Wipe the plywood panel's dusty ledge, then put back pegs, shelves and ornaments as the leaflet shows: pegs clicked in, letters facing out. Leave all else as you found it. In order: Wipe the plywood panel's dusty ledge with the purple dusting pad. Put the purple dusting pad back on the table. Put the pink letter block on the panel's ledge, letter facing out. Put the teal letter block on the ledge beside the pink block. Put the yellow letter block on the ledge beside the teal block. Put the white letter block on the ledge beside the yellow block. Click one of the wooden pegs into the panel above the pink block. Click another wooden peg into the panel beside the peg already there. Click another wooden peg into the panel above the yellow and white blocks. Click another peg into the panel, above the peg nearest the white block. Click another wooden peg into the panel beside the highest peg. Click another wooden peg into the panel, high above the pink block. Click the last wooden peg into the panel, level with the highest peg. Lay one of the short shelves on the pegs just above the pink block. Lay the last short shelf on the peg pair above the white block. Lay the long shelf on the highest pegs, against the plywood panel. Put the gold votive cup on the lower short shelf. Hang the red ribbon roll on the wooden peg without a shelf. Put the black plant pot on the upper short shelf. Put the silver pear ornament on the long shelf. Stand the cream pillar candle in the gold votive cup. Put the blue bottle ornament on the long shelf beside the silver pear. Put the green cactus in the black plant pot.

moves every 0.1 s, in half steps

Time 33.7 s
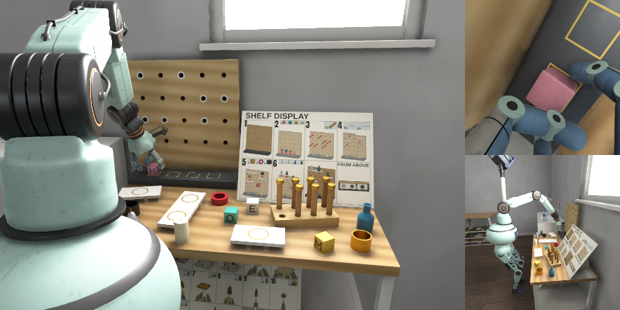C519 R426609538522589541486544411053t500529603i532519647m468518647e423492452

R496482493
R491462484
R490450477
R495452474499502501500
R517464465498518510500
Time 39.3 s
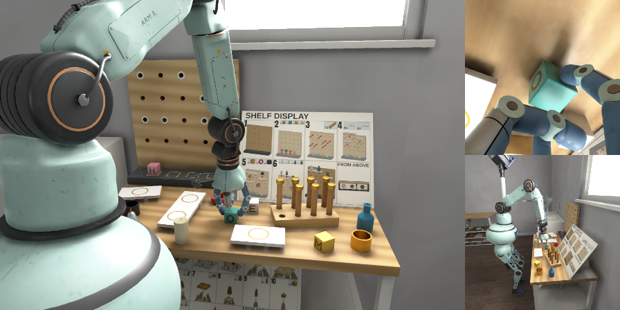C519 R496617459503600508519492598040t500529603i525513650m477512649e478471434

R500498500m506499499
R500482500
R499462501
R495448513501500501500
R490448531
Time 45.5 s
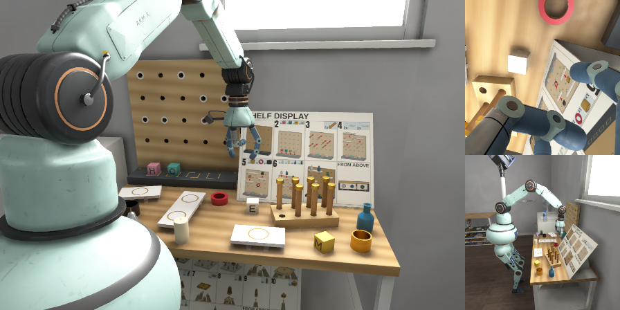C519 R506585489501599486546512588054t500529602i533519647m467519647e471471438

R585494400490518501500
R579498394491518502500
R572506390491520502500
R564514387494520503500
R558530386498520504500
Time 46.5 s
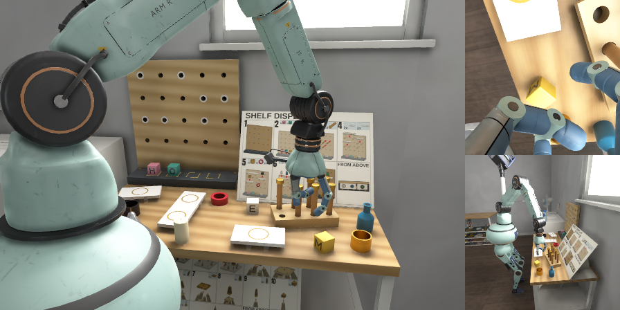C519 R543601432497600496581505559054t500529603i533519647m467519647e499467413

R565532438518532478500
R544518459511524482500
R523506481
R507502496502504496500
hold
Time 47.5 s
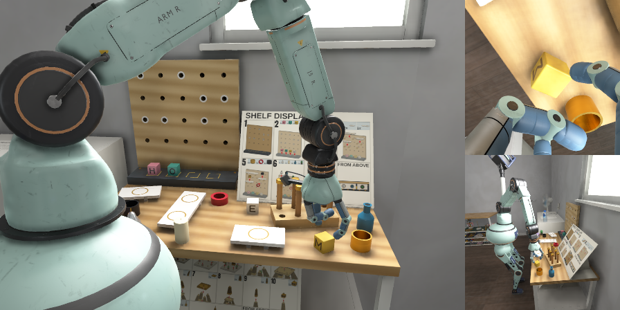C519 R551611425507600503590492544054t500529602i533519647m467519647e507472408

R503538500
R501532501
R501520501
R500506500
hold
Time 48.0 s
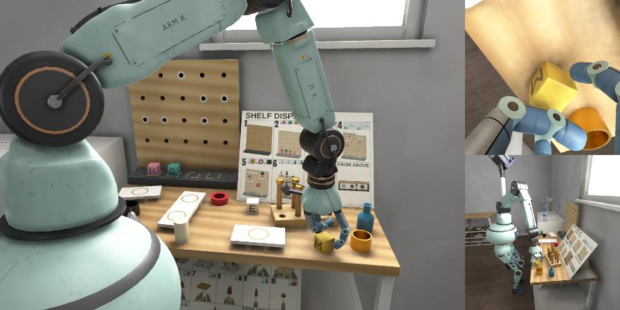C519 R551617425507600503590492544054t500529602i533519647m467519647e509477409

hold
Ri495497500m506497500
Ri497498501m503498501
Ri497498501m503498501
Ri497498501m503498501
Ri497498501
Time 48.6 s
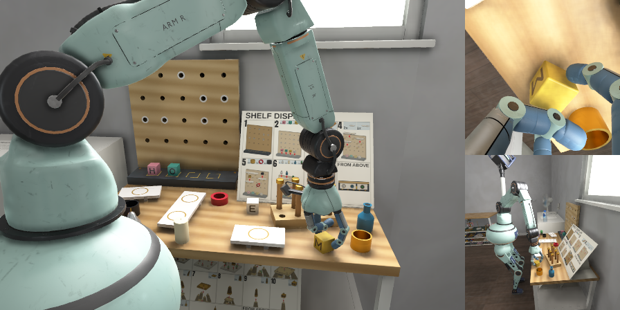C519 R551617425507600503590492544048t500529603i529517648m471517648e509477409

Ri496498501m504498501
Ri496498501m504498501
Ri496498500m505497500
Ri495497500m506497500
Ri495497500m506496499
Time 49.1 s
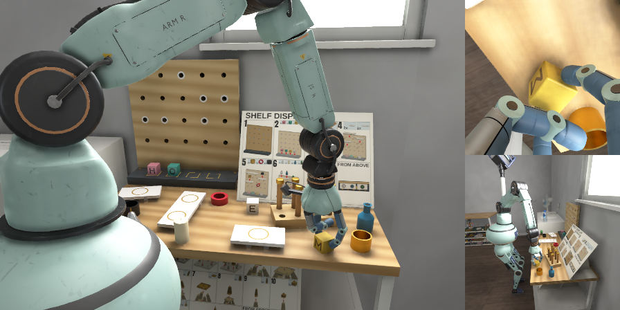C519 R551617425507600503590492544041t500529603i525514649m476514649e509477409

Rm506497499
Ri495498499
R500498500i495499499m505500499
R500480500
R501460501
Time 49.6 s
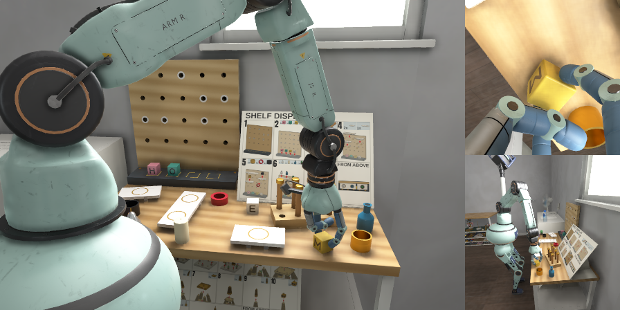C519 R551615425507600503590492544040t500529602i525513650m476512649e509476409

R504438507499496499500
R509426516497490497500
R520410539497480494500
R526402561495472491500
R518404581492468491500
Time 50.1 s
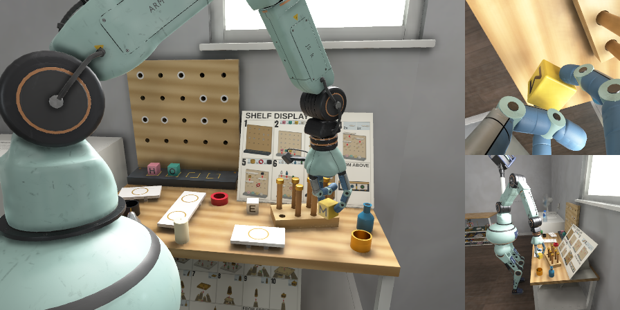C519 R555594433512599502582489556040t500529603i525513650m477512649e500463408

R499414596493468493500
R472438605497472497500
R447460611500478503500
R431484605501482507500
R417496601502484511500
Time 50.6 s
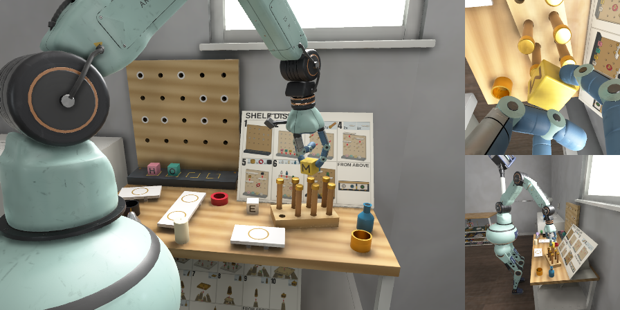C519 R546579460512599502566490574040t500529603i525513650m477512649e488459417

R408506595502486514500
R404510588504488516500
R398516581504488516500
R394518576502488517500
R391520571501486516500
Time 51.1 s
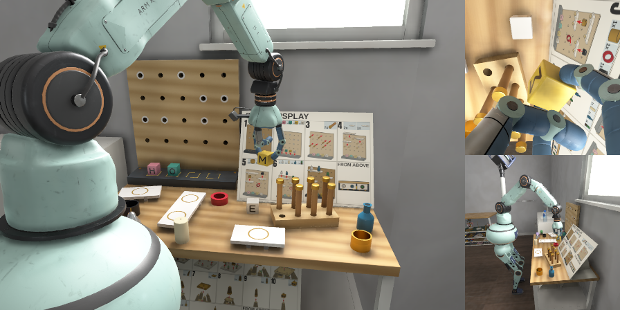C519 R519582484499600504558498582040t500529602i525513650m477512649e479464428

R390520563499484514500
R384522563497480511500
R387522563497480508500
R394526574500480503500
R406526587506482497500
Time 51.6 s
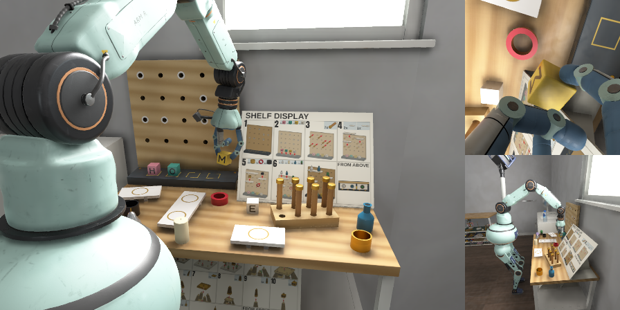C519 R489588502491600500542504590040t500529602i525513650m477512649e467472440

R418526597514486492500
R427530600519488491500
R426544585515480489500
R424558562508472488500
R436554531500474489500
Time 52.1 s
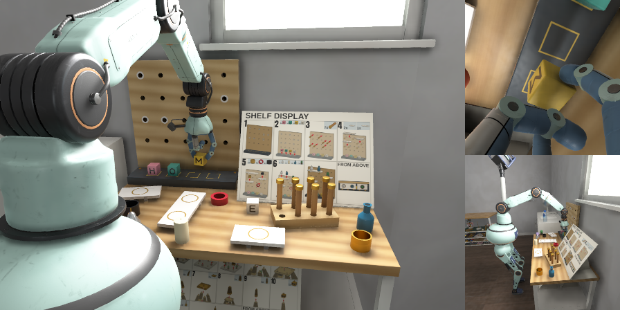C519 R468599526499600509525492597040t500529603i525513650m477512649e454486450

R459540508498480491500
R480522499499488496500
R494508500
hold
hold
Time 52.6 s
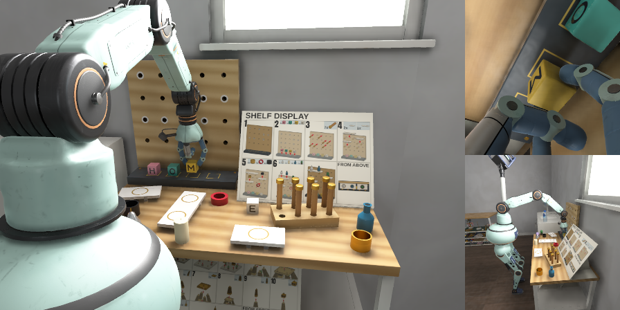C519 R462604527502600508515492599040t500529603i525513650m477512649e450491452

R501510504502500496500
R501522507503500494500
R501528507
R501524504
R501514501
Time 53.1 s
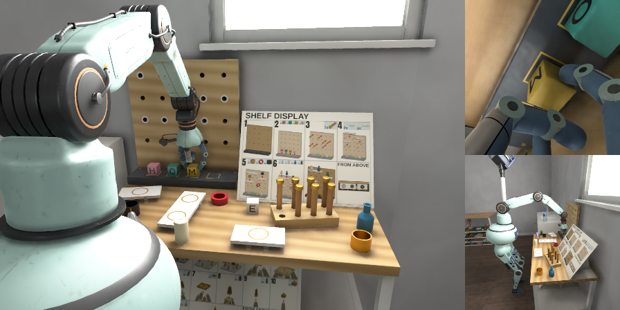C519 R462609528504600509515491598040t500529602i525513650m477512649e450495454

hold
hold
Ri505503500m495503500
Rm496502500
Rm496502499
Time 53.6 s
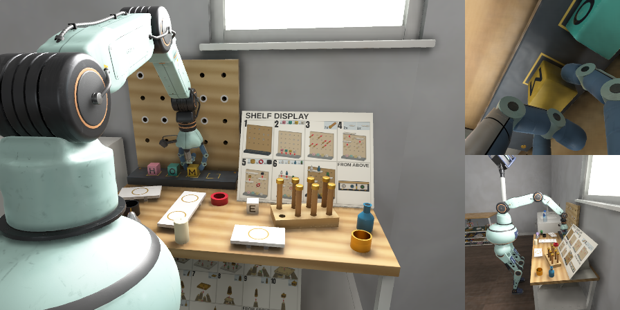C519 R463610528504600509515491598044t500529603i528515650m474514649e450495454

Ri504503499m497502499
Ri503503499m497503499
Ri503503499m497503499
Ri503502499m497503499
Ri502501499m497502499
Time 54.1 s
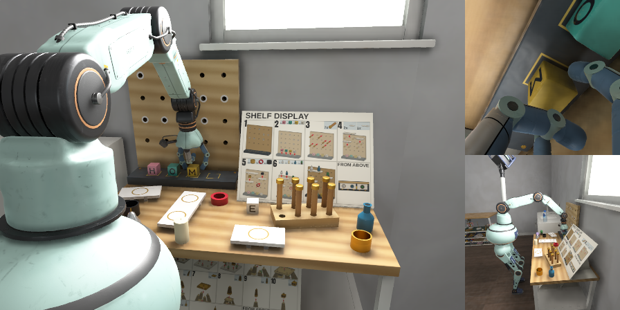C519 R463610528504600509515491598051t500529603i532518648m470517648e450495454

Ri501501499
Ri500500498
Ri499500499
hold
R500498500
R500482500
R499462499
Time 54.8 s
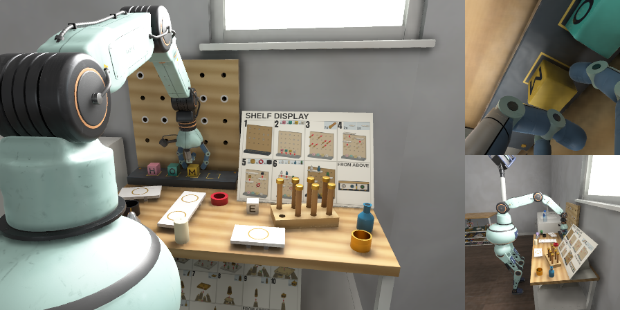C519 R463608528504600509515491598053t500529603i532519647m468519647e450494453

R499450496
R502448493
R515450478496500501500
R533456462494500503500
R556482437491500505500
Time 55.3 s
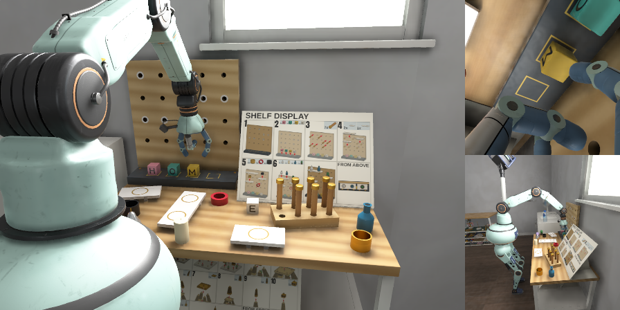C519 R466595523503600507515492599053t500529602i532519647m468519647e452482449

R571510418488500508500
R575526407487500509500
R572526404488500508500
R573526403493500507500
R576522408497498506500
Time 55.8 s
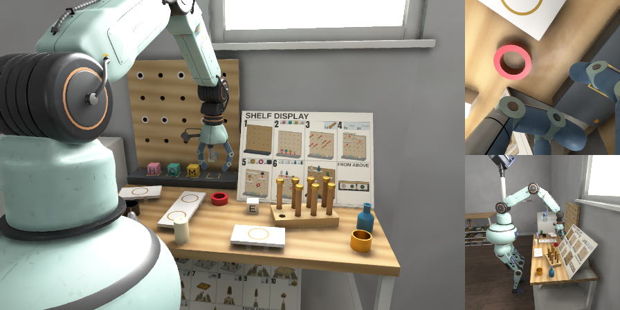C519 R485600499496600499515502599053t500529602i532519647m468519647e465475443

R587520412504494502500
R591518419509492498500
R589512423510492493500
R579508427509492489500
R560504442507494490500
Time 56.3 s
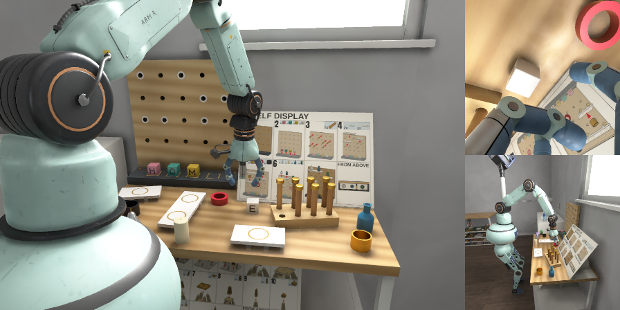C519 R508604477498600506508494600053t500529603i532519647m468519647e479470433

R540502461505496493500
R519502480
R506502495499498499500
hold
hold
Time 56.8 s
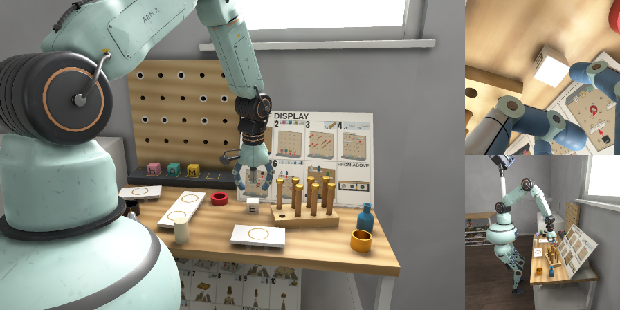C519 R513605472501600508505492600053t500529603i532519647m468519647e482469431

R499514501500502500500
R499530501501502499500
R500540503
R500542503
R500540503
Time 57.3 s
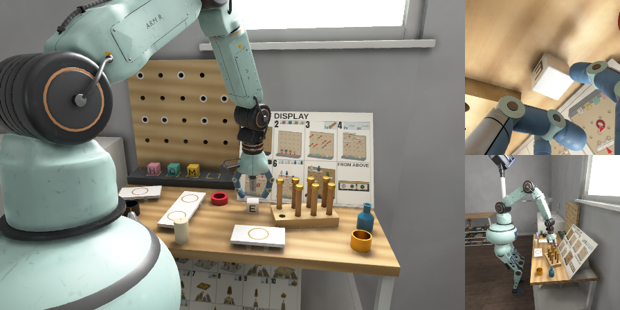C519 R513613472502600508506492599053t500529602i532519647m468519647e484475433

R500534503
R500518503
hold
hold
hold
Ri497498501m503498501
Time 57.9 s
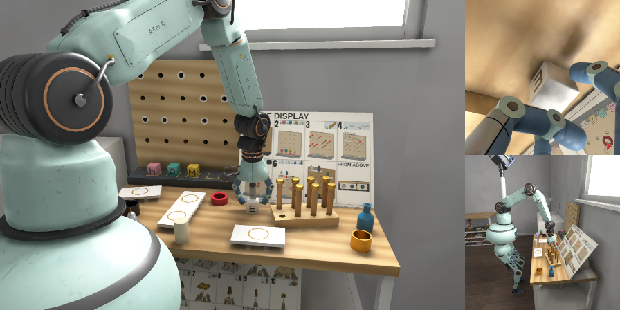C519 R513617472502600508506492599053t500529602i532519647m468518647e485479435

hold
Ri497498501m503498501
Ri496498501m504498501
Rm504498501
Ri496498501m505498501
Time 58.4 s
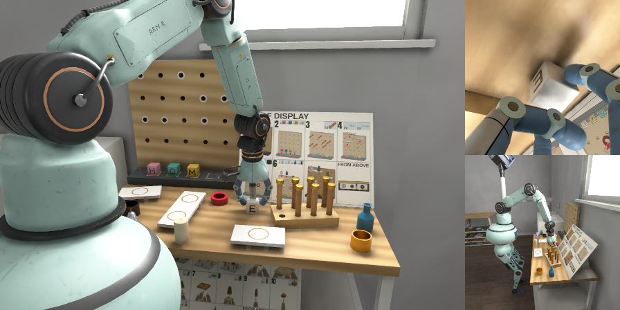C519 R513617472502600508506492599045t500529603i527516648m473516649e485479435

Ri496497501m505497500
Ri495497500m506496499
Ri494497499m507496499
Ri493497498m507496498
Rm507498498
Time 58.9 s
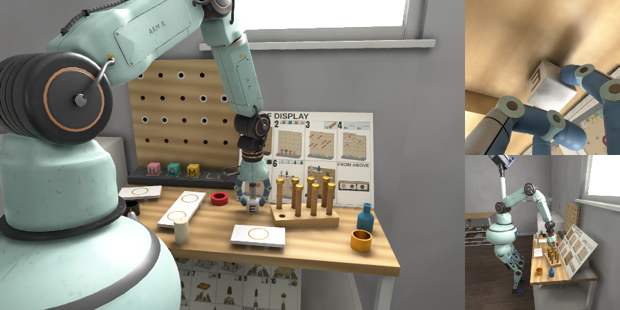C519 R513617472502600508506492599039t500529603i525513649m477511649e485479435

hold
R500498500
R499482499m506500499
R499464499
R496448504
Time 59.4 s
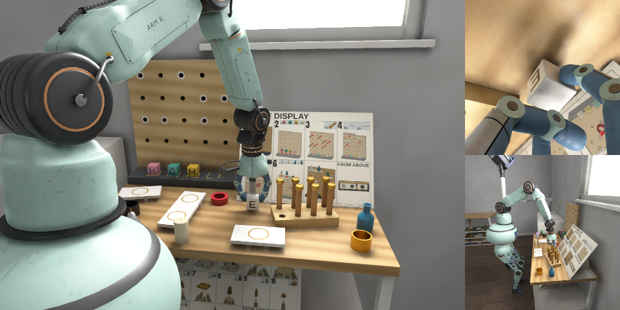C519 R513612472502600508506491599039t500529602i525513649m477512649e484475434

R485444511500500503500
R458456534495502507500
R428472558492502512500
R412486573492502512500
R409492576494504511500
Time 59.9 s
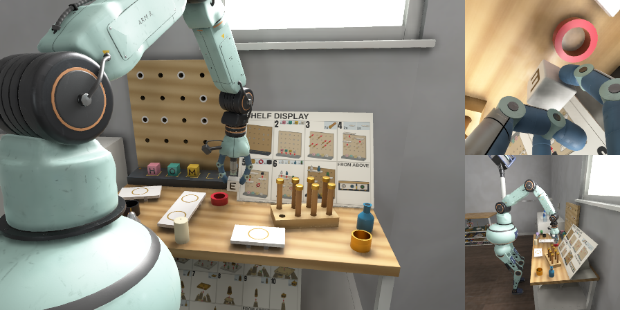C519 R496603486494600504509497600039t500529602i525513649m477512649e475471436

R412496578495506510500
R420496584498506507500
R439498597501504501500
R462502606505504493500
R485506601506504489500
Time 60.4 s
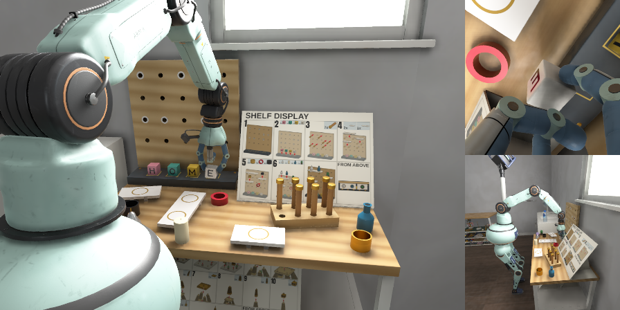C519 R480603511495600503513497599039t500529603i525513649m477512649e464481446

R498508589508504488500
R503508565508502488500
R503508541506502492500
R502506520
hold
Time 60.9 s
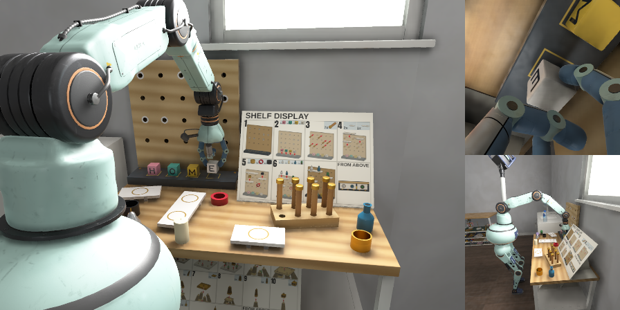C519 R481604524502600507515493599039t500529602i525513649m477512649e460492451

R500500500
hold
hold
R500502503
R501506504
R503512506499500501500
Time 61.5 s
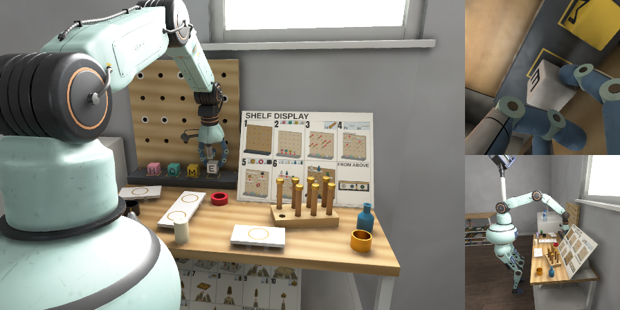C519 R481605524502600507515492599039t500529602i525513649m477512649e460492451

R501516507
R500518506499498501500
R500520503
R501514501500500500500
hold
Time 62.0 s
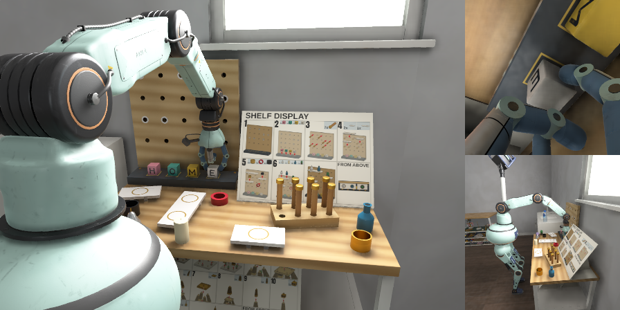C519 R481609525501600506514494599039t500529603i525513649m477512649e461498452

hold
hold
Ri505503500m495503500
Rm496502500
Rm496502499
Ri504503499m497502499
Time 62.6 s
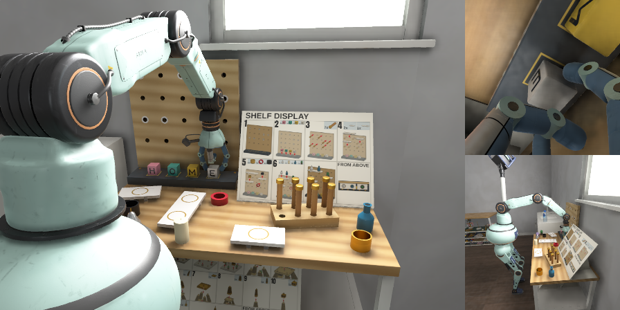C519 R481609525501600506515494599045t500529603i529515649m473514649e461498452

Ri503503499m497503499
Ri503503499m497503499
Ri502502499m497503499
Rm497503499
Ri500501499m497502499
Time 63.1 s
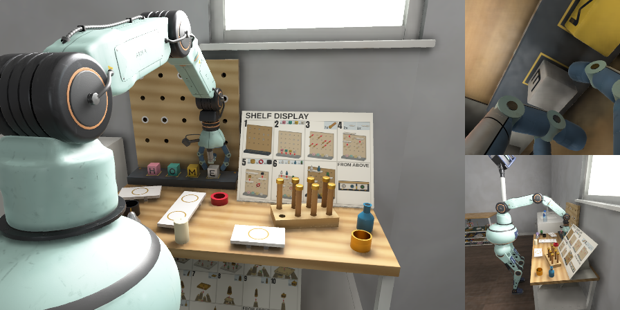C519 R481609525501600506515494599052t500529603i532518647m469517647e461498452

hold
hold
R499480499
R500460497
R499448496
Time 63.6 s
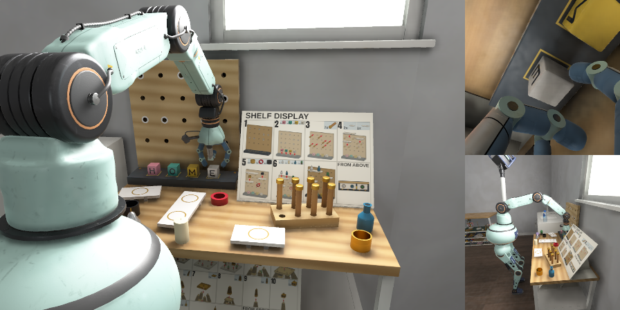C519 R481605525501600507515493599053t500529602i532519647m467519647e461494451

R499446490499500501500
R501444469493500507500
R505450438484500512500
R512468407478500520500
R523486389476498525500
